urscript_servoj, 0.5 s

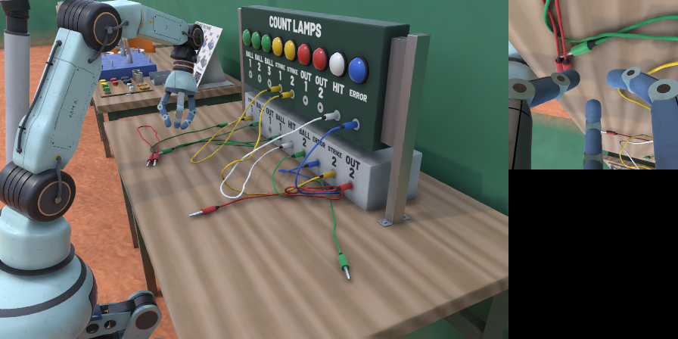R joints -37 13 84 -11 97 79, 356 210 84, -31 -30 -90, 77 -64 -5, 32, tips 0 -24 146, 21 12 146, -21 12 147. Torso joints 18. Base. Camera 113 -923 473, 35 83 -43, 91 -41 -3
servoj([-0.6532, 0.2249, 1.4690, -0.1911, 1.6966, 1.3766])
rq_move(198)
set_thumb([0.000, -0.024, 0.146])
set_index([0.021, 0.012, 0.146])
set_middle([-0.021, 0.012, 0.147])
set_torso([0.018])
set_base([0.000, 0.000, 0.0000])

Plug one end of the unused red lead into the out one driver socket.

servoj([-0.5379, 0.1783, 1.6355, -0.0218, 1.5560, 1.7020])
rq_move(197)
set_base([0.000, 0.000, -0.0001])
